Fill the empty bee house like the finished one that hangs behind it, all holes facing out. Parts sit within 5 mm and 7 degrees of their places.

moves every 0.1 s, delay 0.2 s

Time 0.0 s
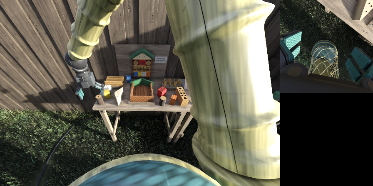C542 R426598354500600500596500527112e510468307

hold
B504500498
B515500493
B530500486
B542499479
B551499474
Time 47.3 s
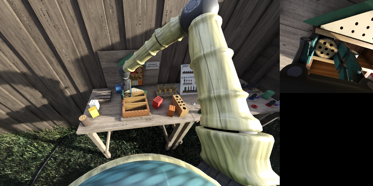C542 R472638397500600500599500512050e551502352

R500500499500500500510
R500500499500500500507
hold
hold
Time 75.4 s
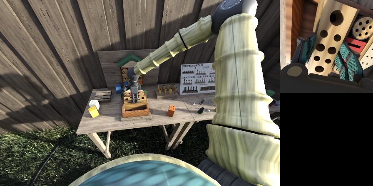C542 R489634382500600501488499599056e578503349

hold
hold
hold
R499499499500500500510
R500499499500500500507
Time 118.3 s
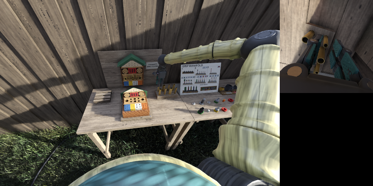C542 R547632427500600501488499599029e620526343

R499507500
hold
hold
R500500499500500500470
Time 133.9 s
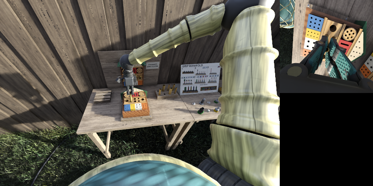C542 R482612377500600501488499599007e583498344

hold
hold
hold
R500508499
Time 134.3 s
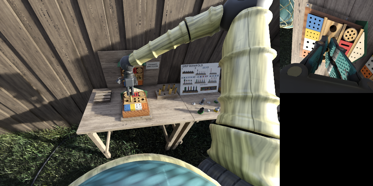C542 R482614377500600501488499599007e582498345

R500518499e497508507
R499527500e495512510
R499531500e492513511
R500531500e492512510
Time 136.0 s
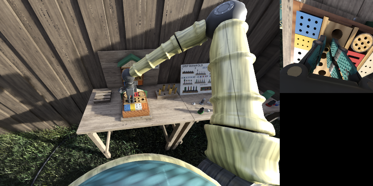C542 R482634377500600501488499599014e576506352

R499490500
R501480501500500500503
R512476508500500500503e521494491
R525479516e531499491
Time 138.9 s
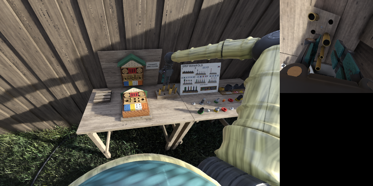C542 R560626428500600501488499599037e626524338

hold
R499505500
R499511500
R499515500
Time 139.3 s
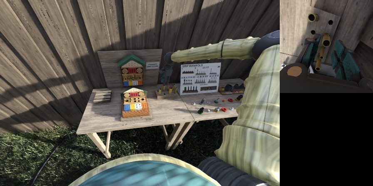C542 R560626428500600501488499599037e626524338

R500515500
R500513499
R500512499
R499508499
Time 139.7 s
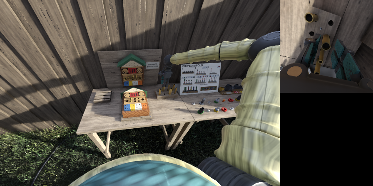C542 R560632428500600501488499599037e625526339

hold
hold
R500499499500501500463
hold
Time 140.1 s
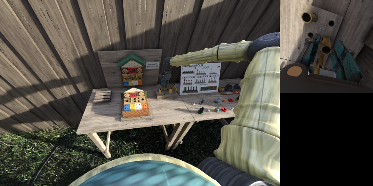C542 R560636428500600501488499599037e625527340

hold
hold
hold
hold
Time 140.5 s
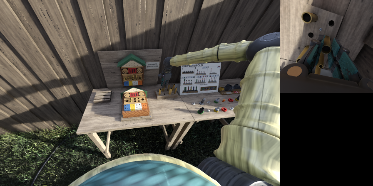C542 R560635428500600501489499599021e625527340

R499489500e503499497
R499476500e504494494
R499461500e504487490
R498450499e504483488
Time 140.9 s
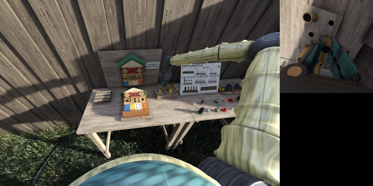C542 R560632428500600501489499599021e625527340

R495445498e502481488
R490448495e499480489
R477462486e493480493
R462476478e488482498
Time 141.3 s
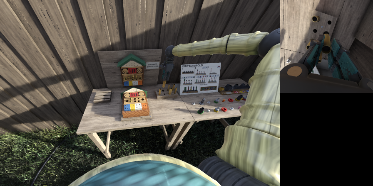C542 R558609427500600501489499599021e627518334

R453489474e484484502
R451496473e481485505
R451500472e479486506
R452500473e478488507
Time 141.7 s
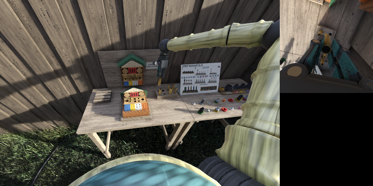C542 R540602417501600501489499599021e620510334

R451500472e476488507
R451500472e474487507
R451500472e471486507
R451500473e470487508
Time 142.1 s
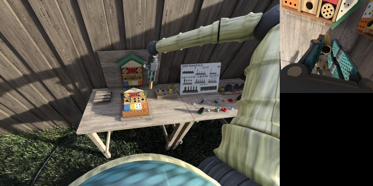C542 R521602406501600501489499599021e612506336

R451500473e469488508
R451500472e467489507
R452499473e465489506
R452500473e464490506
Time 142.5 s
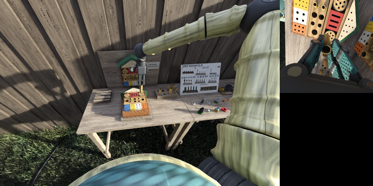C542 R500603395501600501489499599021e598500340

R453504473e462491506
R456509475e463495507
R470515484e473500507
R485518491e484504507
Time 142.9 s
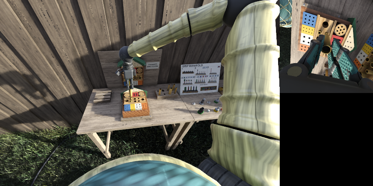C542 R477604382501600501489499599021e578495343

R496512497e495504504
Re500502502
R500500500
R499500500501500500500
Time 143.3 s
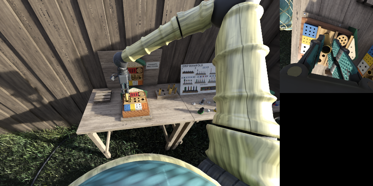C542 R473609380500600501489499599021e573496345

hold
hold
hold
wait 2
R501500500
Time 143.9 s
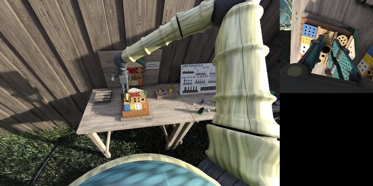C542 R473610380500600502489498599021e573496345

hold
hold
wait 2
R500502500
R500504500499500500500
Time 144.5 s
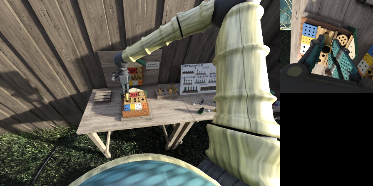C542 R473610380500600502489498599021e574496345

R499506499
R499506499
R500505499
R500505500
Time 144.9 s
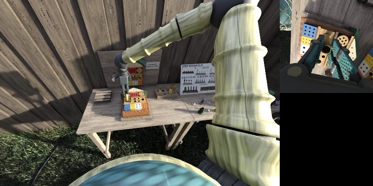C542 R473612380500600501489499599021e573497346

R500504500
hold
hold
hold
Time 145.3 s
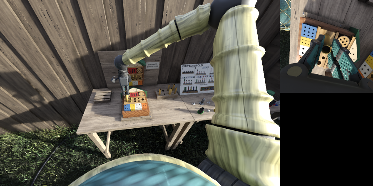C542 R473614380500600501489499599021e572497346

hold
R500508500
R500518500e497509507
R499527500e494513510
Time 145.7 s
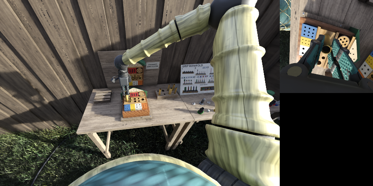C542 R473614380500600501489499599021e572497347

R499531500e491513510
R500531499e491512510
R500527499e492511509
R500520500
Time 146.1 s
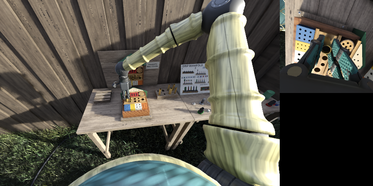C542 R473627380500600501489499599021e569503351

R500512500
R500504500
R500501499
hold
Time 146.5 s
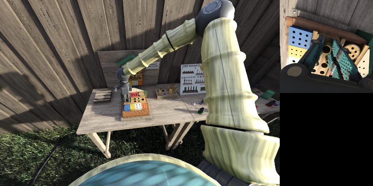C542 R473634380500600501488499599021e567506353

hold
R500500500500500500510
R500500500500500500505
hold
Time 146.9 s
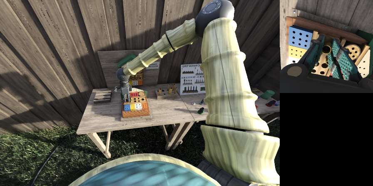C542 R473634380500600501489499599021e567506353

hold
hold
hold
hold
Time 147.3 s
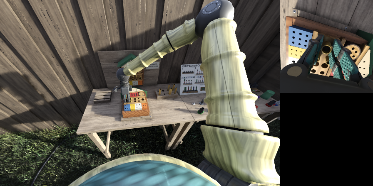C542 R473634380500600501489499599026e567506353

R500489500
R502479501
R515476508
R531482515e535499492
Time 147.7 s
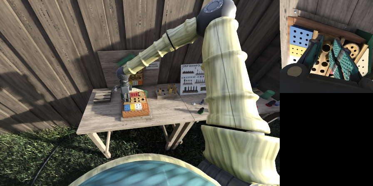C542 R473631380500600501489499599026e567505352

R543490522e542505493
R549497525e543508493
R550499525e541508493
R549499524e540509492
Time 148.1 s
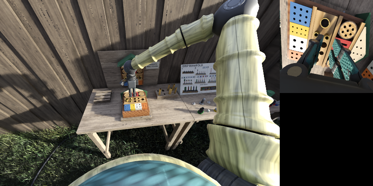C542 R490624389500600501489499599026e585504348

R549500525e537510491
R549500525e536511490
R549500525e534511490
R550500525e532511490
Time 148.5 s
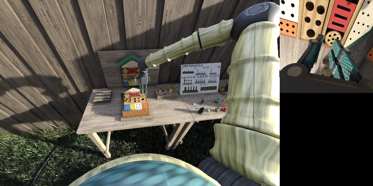C542 R510624398500600501489499599026e598508345

R549500525e530512490
R548499525e528512490
R549500525e526512490
R550499525501500499500e525513490
